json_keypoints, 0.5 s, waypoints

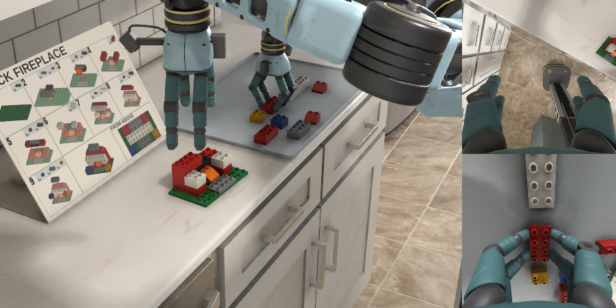R 363 -495 939, 0 0 -100, -90 44 0, 27, tips 19 -20 131, 19 23 131, -19 22 131, -19 -21 131. L 452 289 1274, 0 0 -100, 0 -100 0, 112, tips 19 66 131, 19 -66 131, -19 -66 131, -19 66 131. Base. Camera 315 1206 1726, 8 -87 -48, -100 -8 -1
{"right": {"points": [363.3, -495.9, 1059.4, 384.2, -505.7, 939.3, 342.4, -485.3, 939.4], "thumb": [18.8, -19.9, 130.8], "index": [18.6, 22.8, 131.0], "middle": [-18.6, 21.9, 130.9], "ring": [-18.6, -20.8, 131.2]}, "left": {"points": [452.6, 289.5, 1394.1, 452.5, 223.6, 1274.1, 452.2, 355.3, 1274.0], "thumb": [18.6, 66.1, 131.0], "index": [18.6, -66.1, 131.0], "middle": [-18.6, -66.1, 131.0], "ring": [-18.6, 66.1, 131.0]}, "base": [0.0, 0.0, 0.000]}

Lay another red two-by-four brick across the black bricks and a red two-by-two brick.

{"right": {"points": [365.5, -489.1, 1093.0, 379.7, -495.5, 973.0, 351.4, -481.7, 973.0], "thumb": [18.8, -9.2, 127.3], "index": [18.6, 6.4, 125.6], "middle": [-18.6, 3.6, 124.2], "ring": [-18.6, -3.8, 125.0]}, "left": {"points": [452.3, 290.5, 1394.0, 452.3, 224.4, 1274.1, 452.0, 356.1, 1273.9]}, "base": [0.1, 0.2, 0.000]}
